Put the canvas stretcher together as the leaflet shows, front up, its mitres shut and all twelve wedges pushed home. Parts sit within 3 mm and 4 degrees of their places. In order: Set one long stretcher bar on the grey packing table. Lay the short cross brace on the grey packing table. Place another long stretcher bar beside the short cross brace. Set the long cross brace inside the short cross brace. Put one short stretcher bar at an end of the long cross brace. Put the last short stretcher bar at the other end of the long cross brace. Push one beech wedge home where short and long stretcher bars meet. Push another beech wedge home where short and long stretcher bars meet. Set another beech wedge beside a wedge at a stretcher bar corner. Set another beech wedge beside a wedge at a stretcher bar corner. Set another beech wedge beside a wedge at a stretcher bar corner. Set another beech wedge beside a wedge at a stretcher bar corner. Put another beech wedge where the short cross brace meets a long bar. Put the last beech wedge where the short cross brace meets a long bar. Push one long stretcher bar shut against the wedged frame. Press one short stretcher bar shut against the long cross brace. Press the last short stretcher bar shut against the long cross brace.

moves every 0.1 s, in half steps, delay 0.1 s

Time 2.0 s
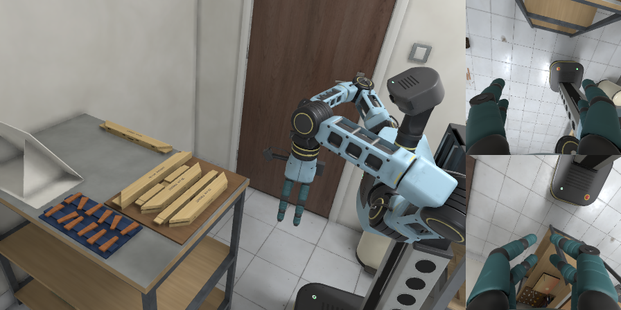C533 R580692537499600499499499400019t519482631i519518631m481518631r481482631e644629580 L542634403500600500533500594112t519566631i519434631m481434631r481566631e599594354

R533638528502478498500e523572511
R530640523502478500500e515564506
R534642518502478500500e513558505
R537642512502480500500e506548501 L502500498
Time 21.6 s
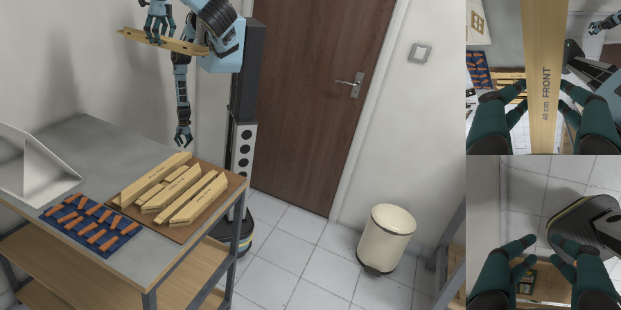C533 R444768690500600500594500466020t519482631i519518631m481518631r481482631e439639711 L438581561500600500551500586039t519527630i519472631m481472631r481527631e489549510

R502446500e500446498 L504442500e500444500
R502446500e500446498 L504442500e500444500
R500448500e500446496 L502446500e498444500
R500454500e503452488 L502454502e498448498
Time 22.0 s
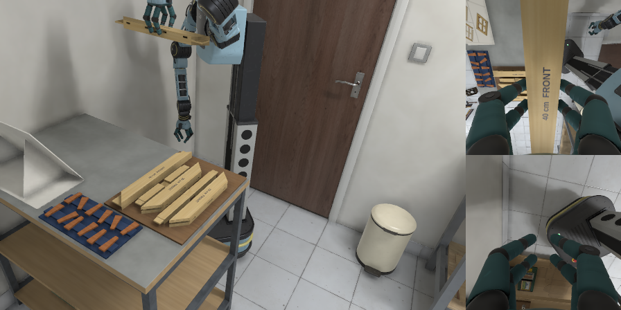C533 R444759690500600500594500466020t519482631i519518631m481518631r481482631e439630710 L438572561500600500551500586039t519527630i519472631m481472631r481527631e489540510

R502464500e504460486 L502464502e498456498
R502474502e503472490 L504474500e498470498
L504484500
Lt500483495m500530488
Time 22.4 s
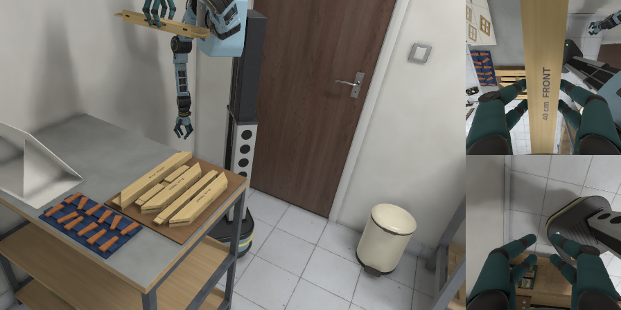C533 R444754690500600500594500466020t519482631i519518631m481518631r481482631e440625708 L438568561500600500551500586039t519527630i519472631m481472631r481527631e489534509

hold
hold
B500500499
B503498491
B509493475
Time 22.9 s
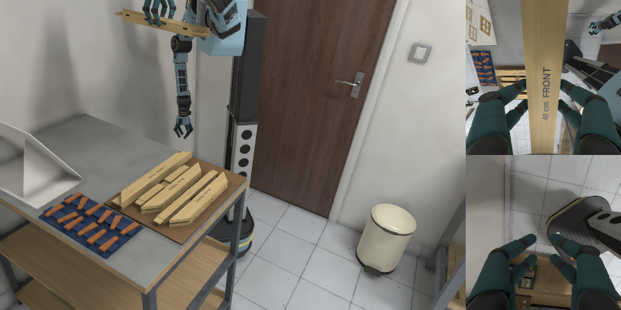C533 R445754690500600500594500466020t519482631i519518631m481518631r481482631e440625709 L438568561500600500551500586039t519527630i519472631m481472631r481527631e488534509

B515488457
B520484444
B522482438
B521483441
